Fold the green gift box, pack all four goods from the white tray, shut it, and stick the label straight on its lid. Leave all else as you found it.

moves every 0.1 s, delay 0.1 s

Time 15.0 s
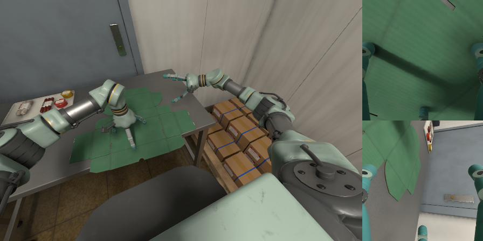C548 R489603408404521518496425566142t500418647i571541647m429541647e583588337 L444631343500600501401500511142t500585646i573458646m425459645e401572286

R495540532487521515500 L522508455m507499502
R497545521491515510500 L518508459t500494502i495501502m508499502
R498535511495508506500 L512508470t500493502m508500503
Li496502502m508501503
Li496503502m508501503
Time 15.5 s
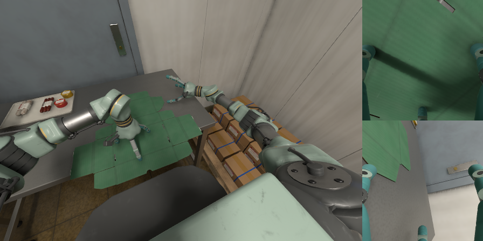C548 R488616418407510534520436574142t500418647i571541647m429541647e574600335 L451631331499600501400499509142t500584646i571456646m427457645e399575283

Lt500493503i496504502m509502503
hold
Lt500492503i497504502
Lt500492503i497504502m509503503
R499497498 Li497505503m509503504
Lt500491504m510503504
hold
Li498505502
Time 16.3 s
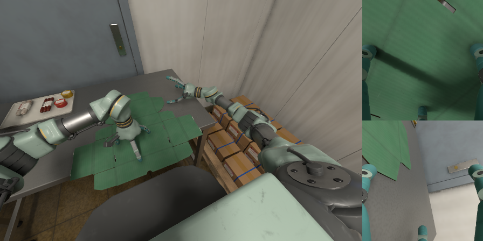C548 R488616418407510535520436574142t500418647i571541647m429541647e574600335 L451631331500600501400500508142t500583647i570458647m428458646e398575283

Lt500491503m510504504
hold
Lt500491503
Li498506501
R499498499 L500505496502502501500t500490502
L501501498505504502500m509505503
L501498498510504504500
L501497496515503506500t500494502
R499498498 L501496495518502508500t500497502i498506502e491491496
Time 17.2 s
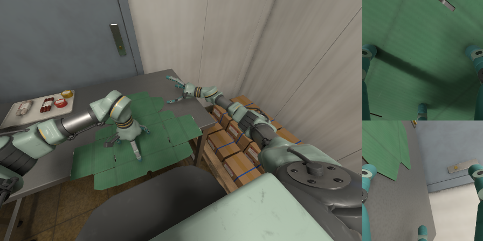C548 R488616418407510535520436574142t500418647i571541647m429541647e574600335 L451630331497600508401496511140t500575648i571458646m435462649e398574283

R497498498 L501496494519501508500t500500501m502501501e493487498
R485498497500501500500 L500498495515501506500t500501500m500499500e494486499
R470499497 L499499496t500503499m498499500e497493499
R456499496500502500500 Lt500503499i498506502m497498499
R450499497 Lt500504499m496498499
